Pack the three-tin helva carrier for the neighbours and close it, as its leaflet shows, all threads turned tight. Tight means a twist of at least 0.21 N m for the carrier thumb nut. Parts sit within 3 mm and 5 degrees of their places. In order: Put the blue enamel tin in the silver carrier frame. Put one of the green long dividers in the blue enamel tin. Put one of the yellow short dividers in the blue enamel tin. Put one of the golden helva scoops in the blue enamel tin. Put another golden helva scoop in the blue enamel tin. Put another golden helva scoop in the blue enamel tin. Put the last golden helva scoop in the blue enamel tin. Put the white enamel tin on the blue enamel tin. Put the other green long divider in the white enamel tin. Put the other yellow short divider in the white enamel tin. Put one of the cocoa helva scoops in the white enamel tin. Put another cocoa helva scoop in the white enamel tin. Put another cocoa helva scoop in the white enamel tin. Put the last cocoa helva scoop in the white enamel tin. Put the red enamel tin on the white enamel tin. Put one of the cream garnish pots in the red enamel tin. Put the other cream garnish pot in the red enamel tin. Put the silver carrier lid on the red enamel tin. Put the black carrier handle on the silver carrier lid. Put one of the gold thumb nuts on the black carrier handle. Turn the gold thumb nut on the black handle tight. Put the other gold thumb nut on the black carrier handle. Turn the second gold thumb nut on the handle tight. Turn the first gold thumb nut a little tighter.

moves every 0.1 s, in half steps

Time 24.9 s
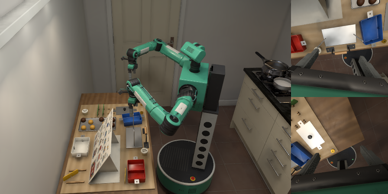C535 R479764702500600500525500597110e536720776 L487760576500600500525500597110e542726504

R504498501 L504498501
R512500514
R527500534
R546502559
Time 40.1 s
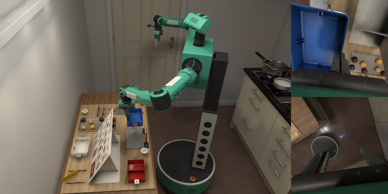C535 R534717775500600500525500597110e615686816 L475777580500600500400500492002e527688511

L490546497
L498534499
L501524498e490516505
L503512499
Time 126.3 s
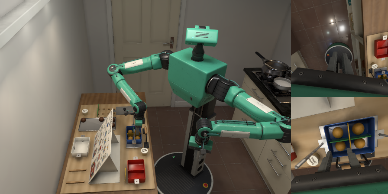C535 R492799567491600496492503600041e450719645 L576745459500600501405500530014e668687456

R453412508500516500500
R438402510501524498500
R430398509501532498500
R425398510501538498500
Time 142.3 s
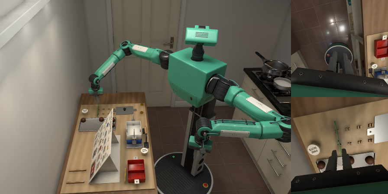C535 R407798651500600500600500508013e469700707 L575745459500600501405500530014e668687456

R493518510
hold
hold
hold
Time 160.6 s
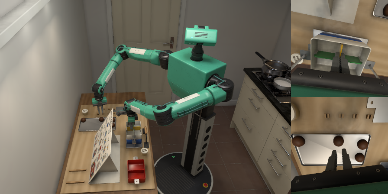C535 R419804624503600491596499527014e462704697 L483801574501600499491501600002e533710506

L504520501
L503518499
hold
hold
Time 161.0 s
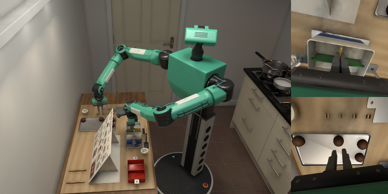C535 R419804624503600491596499527014e462704697 L483805574501600499491501600002e533713507

hold
L503498499500500500512
hold
hold
L504498501
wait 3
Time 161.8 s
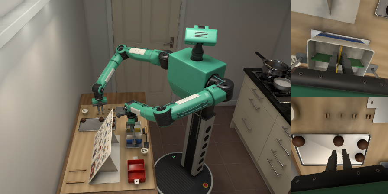C535 R419804624503600491596499527014e462704697 L483805574501600499491501600014e533713507

hold
hold
hold
hold
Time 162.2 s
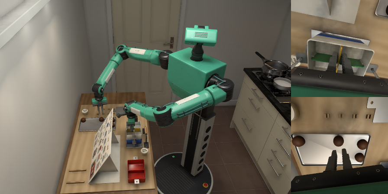C535 R419804624503600491596499527014e462704697 L483805574501600499491501600014e533713507

hold
hold
R502516501499500502534 L503474499
R500536500 L506448496e497464491
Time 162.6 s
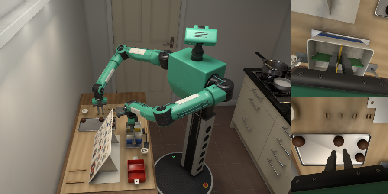C535 R418805624502600491596500527029e462705697 L483803574501600499491501600014e533712507

R501558503 L519428479
R502568501502500501500 L537424457
R502560501 L559438428
R503544499 L574458406e556462403
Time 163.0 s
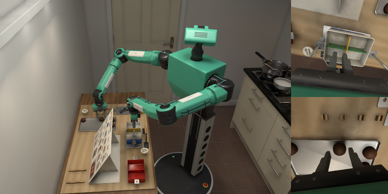C535 R418818624503600492596500527048e460710692 L489789566500600499491501600014e538701495

R504522499 L584472395e568468400
L586480395e578472401
L586484395e584474407
L586484395e591472412
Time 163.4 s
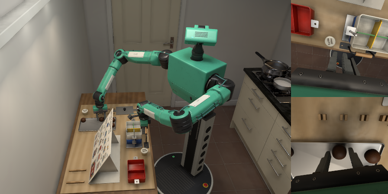C535 R418821624502600492596500527048e460711690 L507784544500600499491501600014e554694473

L584484395e600472419
L584482395e609472423
L587484393e619480429
R502496501 L585482393500500500500e627480438
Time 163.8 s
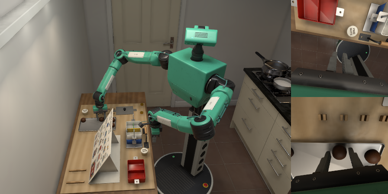C535 R418821624502600492596500527048e460711691 L524780522500600500491500600014e578688457

L587484393e632478448
L584482395e637480458
L584482397e640484469
L584482397e645488479
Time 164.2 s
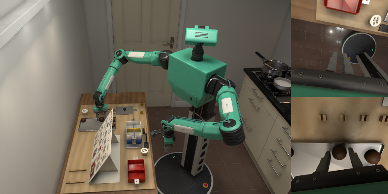C535 R418822624502600492596500527048e460711691 L542777500500600500491500600014e608684447

L584482395e648492491
L584484395e644498502
L584482395
L580482400
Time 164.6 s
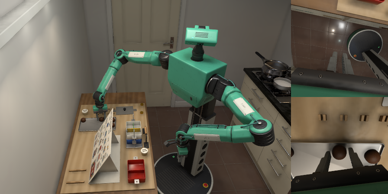C535 R418821624502600492596500527048e460711691 L560773478500600500491500600014e640684447

L572484412e614528526
L559488427
L546490443
L532492460
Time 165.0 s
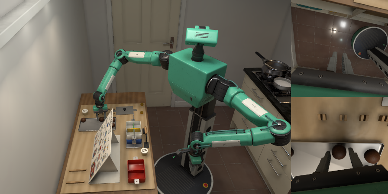C535 R418821624502600492596500527048e460712691 L573770462500600500491500600014e661689453

L517496478
hold
hold
L501498503
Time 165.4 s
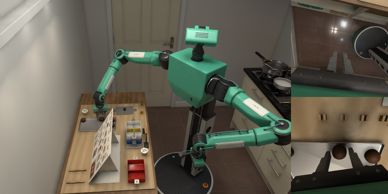C535 R418821624502600492596500527048e460712691 L575770459500600500491500600014e664689454

hold
hold
R501498503 L501498503
R499498504
hold
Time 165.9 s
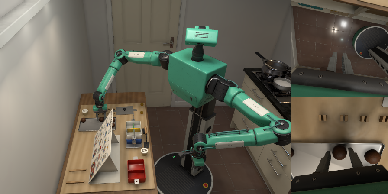C535 R418821624502600492596500527048e460712691 L575770459500600500491500600014e664689454

hold
hold
R504498501500500500497
R502498501500500500496
hold
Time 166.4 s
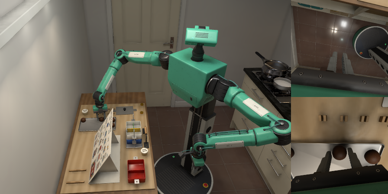C535 R418821624502600492596500527044e460712691 L575770459500600500491500600014e663689454

R502498501499500502497 L501498503
hold
R502500501500500500497
hold
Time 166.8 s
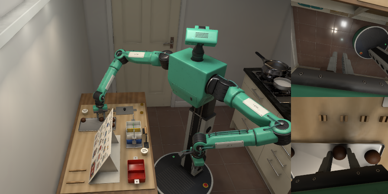C535 R418821624502600492596501527038e460712691 L575770460500600500491500600014e663689454

R502498501500500500497 L502500501
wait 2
R501498503500500500496
R501498503500500500509
R502498501
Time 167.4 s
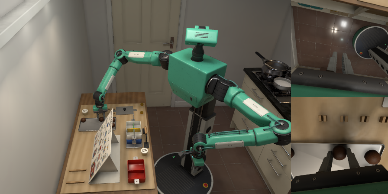C535 R418821624502600492596500527037e460712691 L575770460500600500491500600014e663689454

hold
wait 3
R502474501
R504446499500498500500
R523422499500492500500
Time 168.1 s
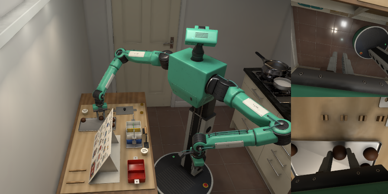C535 R418816624502600492596500527038e461709693 L574770460500600500491500600014e663689454

R548410494500484500500e516458537
R576408491501468498500
R599414487501452496500
R610422483501438496500
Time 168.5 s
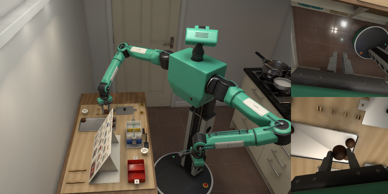C535 R433798622504600493588500548038e465701702 L575770460500600500491500600014e663689454

R612428477501430496500
R612436466501422496500
R610446451501420496500
R602460430503422499500
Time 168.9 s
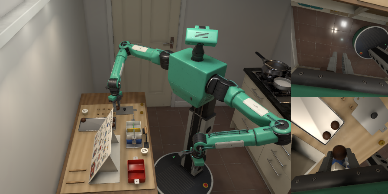C535 R456784615508600497550498586038e466700704 L575770460500600500491500600014e663689454

R593474412503426499500e443508410
R582488400503432499500
R571500397503442499500
R558514410501458498500
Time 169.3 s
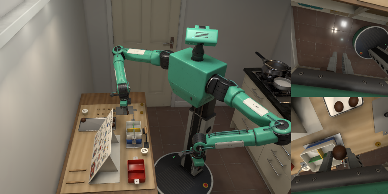C535 R473781595508600504503496600038e454703682 L575770459500600500491500600014e663689454

R545526431500474500500
R529534461498488499500
R514536483
R503524499
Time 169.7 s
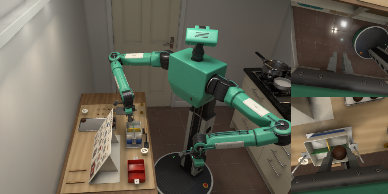C535 R480788585508600505490496599038e450708668 L575770459500600500491500600014e663689454

hold
hold
hold
R501518498e498504487
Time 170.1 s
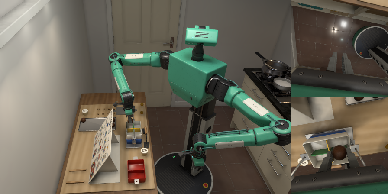C535 R480789585508600504491496600038e450709668 L575770459500600500491500600014e663689454

R499542496e498514480
R499556497
R499558502
R501550504
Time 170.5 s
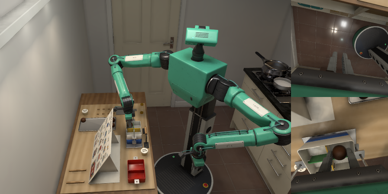C535 R479800584508600505491496600038e450713665 L575770459500600500491500600014e663689454

R501540504
R501528503
R501520503
hold
